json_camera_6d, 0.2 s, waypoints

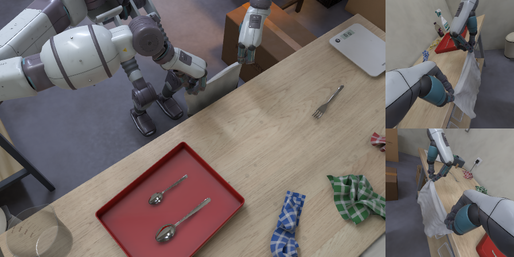R -9 -135 1057, -2 47 88, 99 15 -5, 0, tips 19 54 152, 30 61 155, 5 61 154. L 168 -239 1115, -3 47 88, 14 -87 47, 0, tips 21 -51 153, 28 -68 155, 4 -58 154. Base. Camera 1790, 0 -50 -87
{"right": {"position": [-0.009, -0.135, 1.057], "rotation": [0.154, -0.870, 0.468, 0.988, 0.146, -0.053], "gripper": 0.000, "thumb": [0.019, 0.054, 0.152], "index": [0.030, 0.061, 0.155], "middle": [0.005, 0.061, 0.154]}, "left": {"position": [0.168, -0.239, 1.115], "rotation": [-0.990, -0.135, 0.042, 0.139, -0.871, 0.472], "gripper": 0.000, "thumb": [0.021, -0.051, 0.153], "index": [0.028, -0.068, 0.155], "middle": [0.004, -0.058, 0.154]}, "base": [0.000, 0.000, 0.000]}

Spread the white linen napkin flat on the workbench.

{"right": {"position": [-0.005, -0.116, 1.079], "rotation": [0.156, -0.880, 0.449, 0.987, 0.158, -0.034], "gripper": 0.000, "thumb": [0.026, 0.084, 0.137], "index": [0.028, 0.039, 0.144], "middle": [0.007, 0.051, 0.148]}, "left": {"position": [0.171, -0.220, 1.139], "rotation": [-0.989, -0.145, 0.023, 0.140, -0.881, 0.453], "gripper": 0.000, "thumb": [0.026, -0.084, 0.138], "index": [0.029, -0.043, 0.144], "middle": [0.007, -0.049, 0.148]}, "base": [0.000, 0.000, 0.000]}
